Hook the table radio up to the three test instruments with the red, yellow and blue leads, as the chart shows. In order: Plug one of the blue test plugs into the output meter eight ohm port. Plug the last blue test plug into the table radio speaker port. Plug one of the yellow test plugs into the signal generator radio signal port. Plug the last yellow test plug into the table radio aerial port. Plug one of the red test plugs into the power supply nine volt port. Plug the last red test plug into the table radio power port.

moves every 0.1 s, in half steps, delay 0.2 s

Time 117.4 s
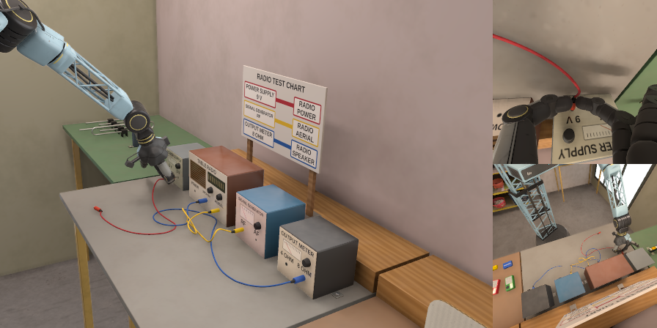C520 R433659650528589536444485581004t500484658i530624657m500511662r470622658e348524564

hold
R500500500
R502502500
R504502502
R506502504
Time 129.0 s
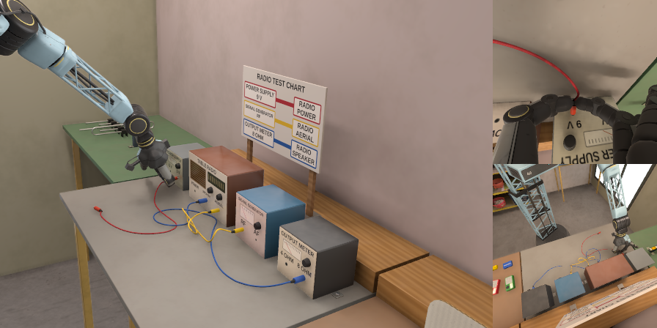C520 R433662649528589536444484581001t500485658i530625656m500510660r470621660e349525564

Rt500501499i500499501m500497498
Rt500502498i500496503m500495496r500501499
Rt500504498i500496504m500494496r500500499
Ri500495504r500499500
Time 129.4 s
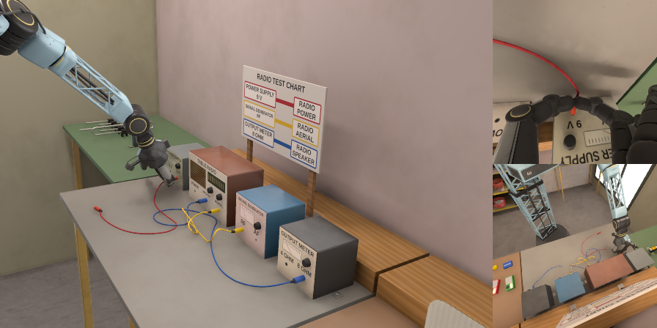C520 R433662649528589536444484581000t500487658i530625657m500508661r470621660e348525564

Ri500495504
Ri500496503r500502498
Ri500497502
R500498502
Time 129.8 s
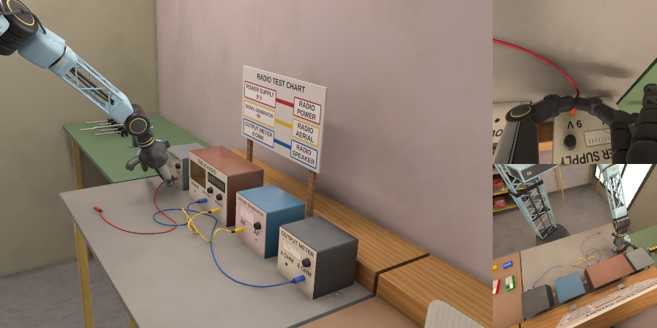C520 R433662649528589536444484581000t500488658i530619661m500507660r470616664e349525564

R502494502
R502492502
R504492504m500494497
R506494506t500503498i500499501r500504497
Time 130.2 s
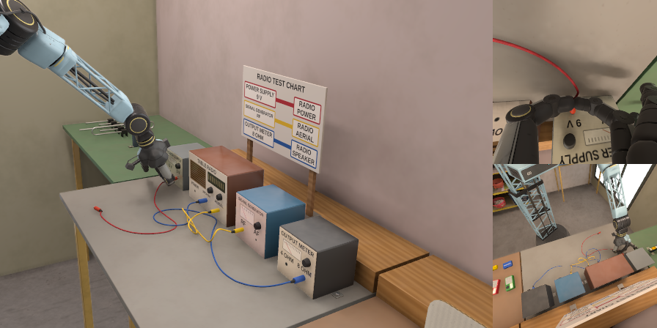C520 R433661650528589536444484581000t500488658i530616664m500507660r470615665e348525564

R508496506t500504498i500498502m500493497
R508498506i500497502m500492496r500503498
R508500506t500505497i500496503
R508500506t500504498i500493505m500494497r500496503
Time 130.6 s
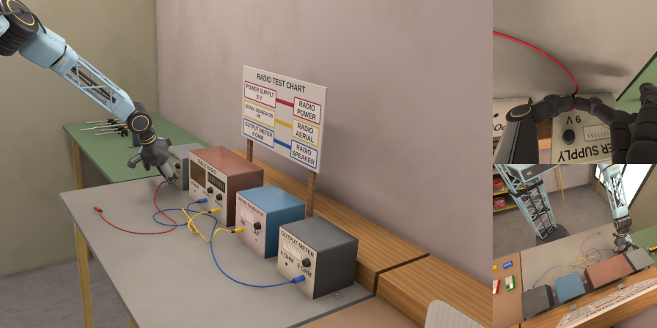C520 R434660651528589536444484582000t500488658i530615665m500506660r470618663e349526563

R508500504t500501499i500492505m500498499r500495504
Rt500500499i500495503r500497502
R502502500i500499501m500498499
Ri500502499r500501499
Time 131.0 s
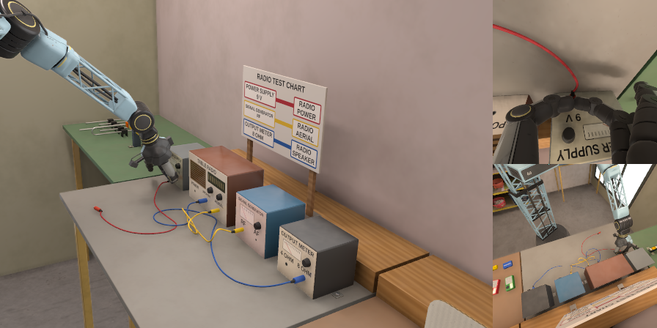C520 R435660652528589536444484581000t500487657i530607670m500507660r470615665e350527563

Ri500502498m500498499
Ri500501499r500504497
Ri500502499m500499499
Rt500499500i500503498m500500499r500504497
Rt500494500i500507495m500507500r500504497
Rt500489501i500512491m500514501r500509492
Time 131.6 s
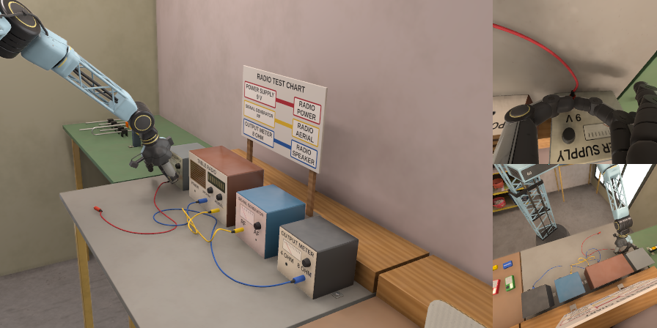C520 R435660652528589536444484581000t500487657i530610668m500507660r470614666e350527563

Rt500489501i500513490m500515501r500509492
hold
Rm500505500r500505496
Rt500499500m500501500r500505496
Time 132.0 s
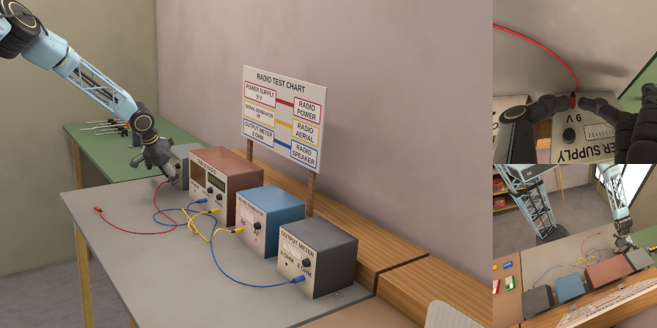C520 R436660652528589536444484581019t500478658i530622659m500520660r470619662e350527563

Rr500504496
Rt500501500r500502498
R500498498r500502498
R498494496m500499500r500504496
R496488496r500504496
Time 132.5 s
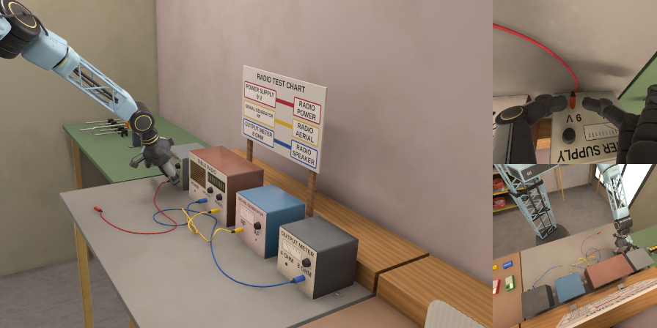C520 R436660652528589536444484581023t500476658i530624657m500522660r470622659e350527563

R494482494
R494478490
R494478490
R496484492
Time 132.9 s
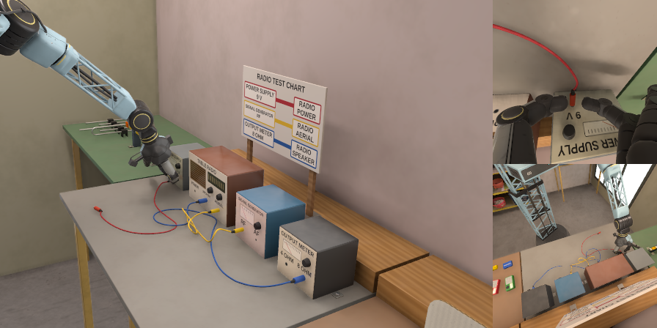C520 R435658651528589536444484581022t500476658i530624657m500522660r470622659e349523564

R498492498
R498496500
hold
hold
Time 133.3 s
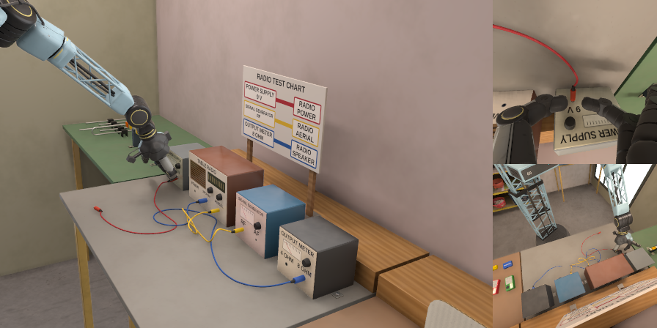C520 R434655650528589536444484581022t500476658i530624657m500522660r470622659e348520564

hold
hold
R500504500
R500508500
R498516498
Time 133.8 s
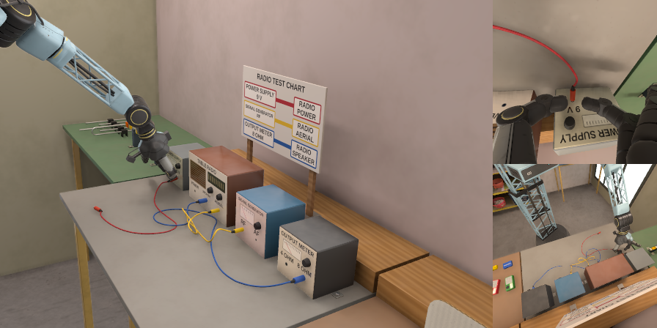C520 R434655650528589536444484581022t500476658i530624657m500522660r470622659e348520564

R496520498
R494524500
R496524500
R498520500
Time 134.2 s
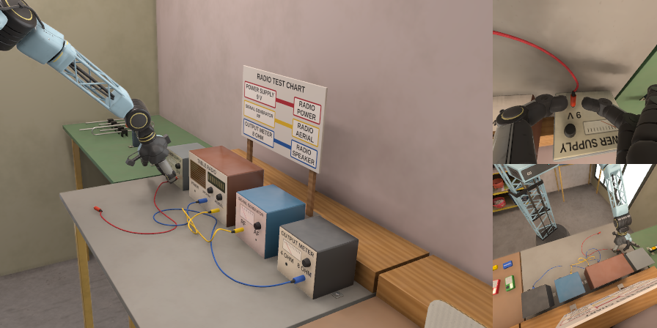C520 R433659649528589536444484582022t500476658i530624657m500522660r470622659e348523564

R498512498
hold
hold
hold
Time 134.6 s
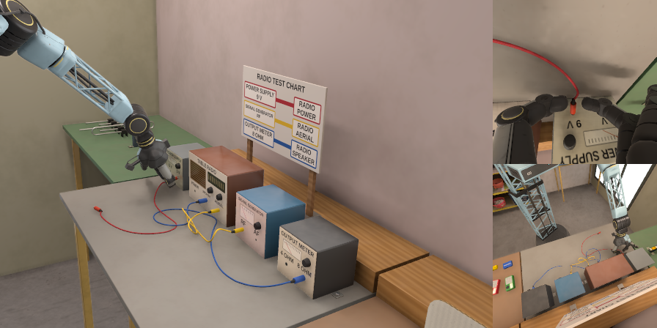C520 R432662649528589536444484581022t500476658i530624657m500522660r470622659e348526564

R502500500
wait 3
R500500500t500503500m500496500r500503498
R500502500t500504500m500495500
Rt500504500m500495500
Rt500504500m500495499
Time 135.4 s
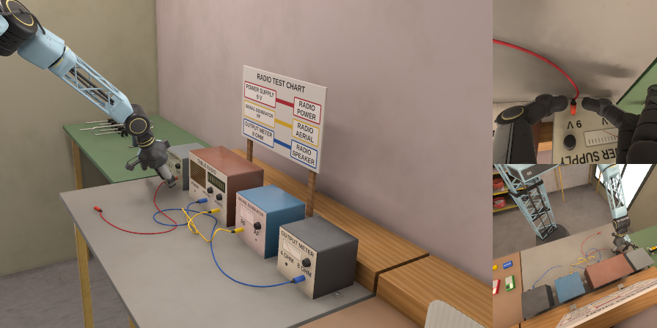C520 R433662649528589536444484581019t500477658i530624657m500520660r470623658e348526564

Rm500495500
Rt500503500m500495500
Rt500504500m500495500
Rt500504500m500495500
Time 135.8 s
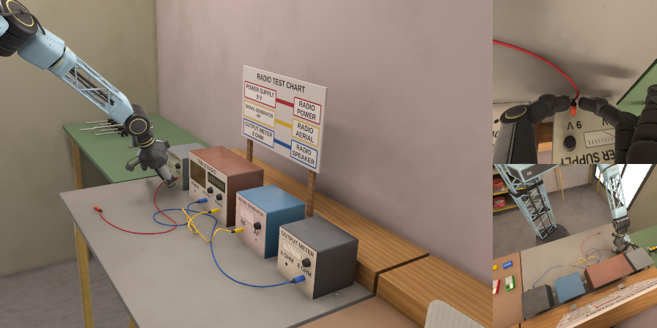C520 R433662649528589536444484581009t500481658i530624657m500514660r470624657e348526564

Rt500504500m500495500
R502498500t500504500m500496500
R502494502t500505500
R502492502t500505500m500499500
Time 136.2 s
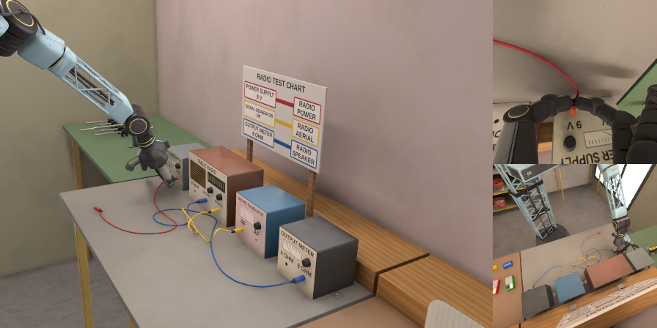C520 R433662649528589536444484581000t500485658i530624657m500508660r470625657e348526564

R500492502t500502499m500496498
R500492504t500502498i500497503m500494497r500497503
R504494504t500503497i500495504m500493496r500494505
R508496506m500493496r500493506
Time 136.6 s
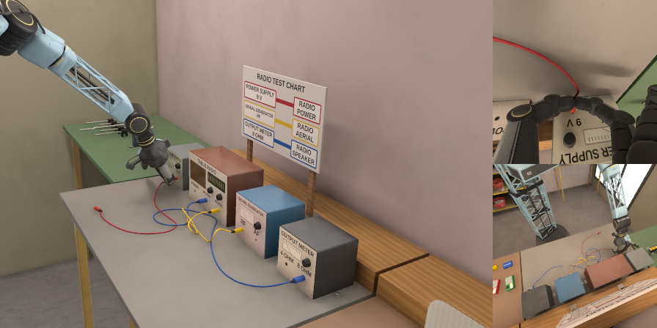C520 R433661650528589536444484581000t500488659i530624657m500508661r470625657e348525564

R510500505i500496503m500493496r500494505
R508500506t500504498i500494504m500492496r500494505
R508500504t500503498i500492506m500494497r500492506
R508500504t500501499i500492506m500498499r500493505
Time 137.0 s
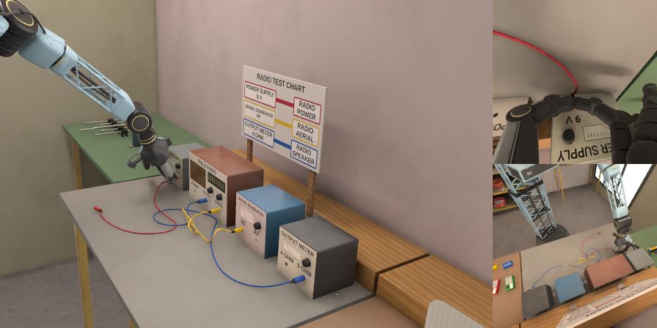C520 R434660651528589536444484581000t500488658i530619662m500507660r470618663e349527564

Rt500500499i500493505r500497502
Rr500499501
R502500500i500499501
Rr500499500
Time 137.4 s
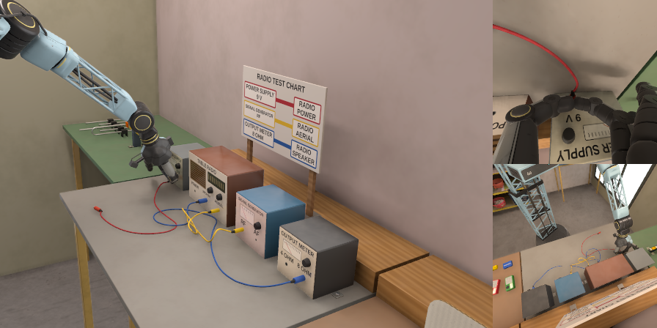C520 R435660652528589536444484581000t500487657i530610668m500507660r470612667e349527563

Ri500501499m500498499r500502498
Rr500502499
Ri500501499m500499499r500499500
Rt500497500i500505497m500503499r500501499
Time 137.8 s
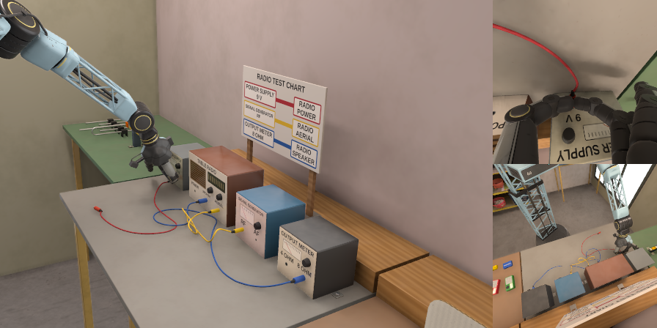C520 R435660652528589536444484581000t500487657i530609669m500507660r470613666e349527563

Rt500492501i500511492m500511500r500506495
Rt500489501i500513490m500515501r500511491
Rt500490501i500510491m500513501r500510492
Rt500494500
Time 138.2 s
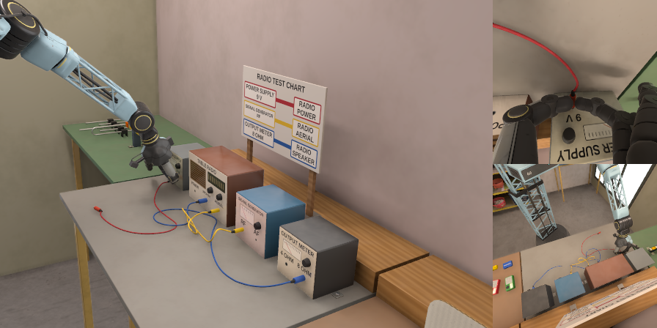C520 R436660652528589536444484581006t500483658i530616664m500512659r470617663e349528563

hold
hold
Ri500501500
R498498498t500501500m500499499
R498496498t500501500
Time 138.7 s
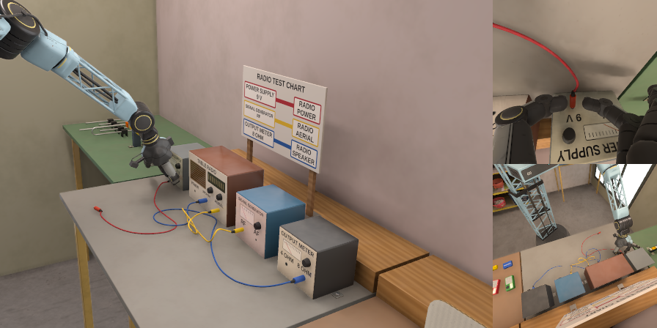C520 R436660652528589536444484581024t500476658i530624657m500523660r470625657e349528563

R496492496m500499500
R496486494
R494480492
R494476490
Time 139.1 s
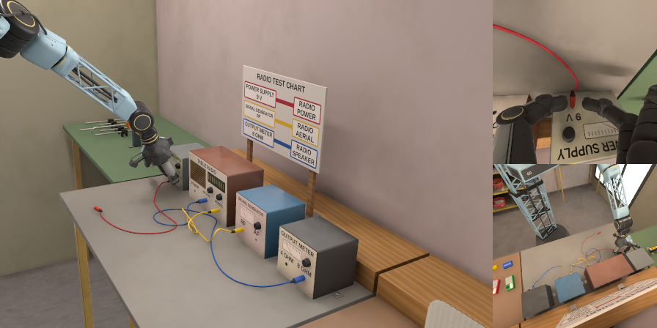C520 R435660651528589536444484581022t500476658i530625657m500522660r470625657e349527564

R494480492e498472500
R496488494
hold
hold
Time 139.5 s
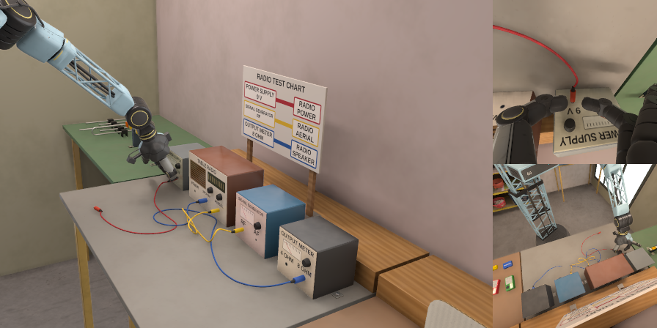C520 R434656650528589536444484581022t500476658i530625657m500522660r470625657e348521564

hold
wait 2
R500502500t500502500m500497500
R500506500502500498500t500502499i500499501m500496498r500498501
R498512500t500501500i500500499m500499500r500499500
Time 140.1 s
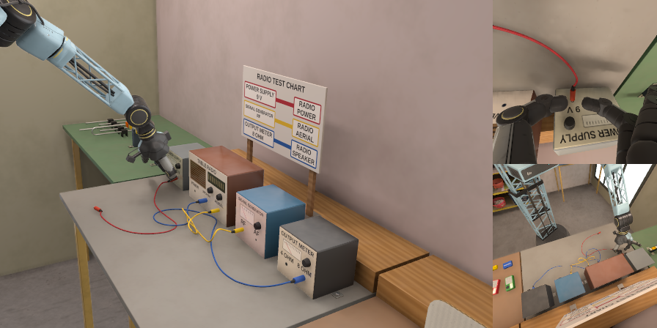C520 R434655650528589536444484581022t500476658i530625657m500522660r470625657e348520564

R498516498502500496500i500500499m500498500
R498520498502500496500t500503499i500498502m500495498r500498502
R496522500504502496500t500499500i500503497m500499500r500501500
R496522500504502496500t500501500i500503497m500501500
